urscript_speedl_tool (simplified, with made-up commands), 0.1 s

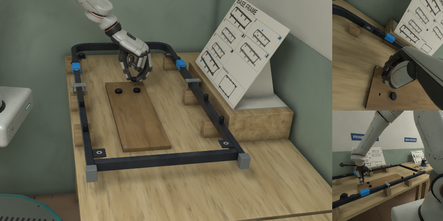R -84 709 1675, 0 100 -1, 100 0 -3, 17, tips 22 46 177, 34 85 178, 9 84 178, -14 59 81, -31 59 73. Base. Camera 764, 3 45 89, 100 -6 0

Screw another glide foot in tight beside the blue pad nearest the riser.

speedl(in_tool([0.100, 0.069, -0.150, 0.00, 0.00, -0.32]), a=5)
rq_move(251)
set_thumb([0.000, 0.000, 0.000])
set_index([0.000, 0.000, 0.000])
set_middle([0.000, 0.000, 0.000])
set_ring([-0.009, 0.019, -0.019])
set_little([0.000, 0.000, 0.000])
set_base([0.000, 0.000, 0.00])
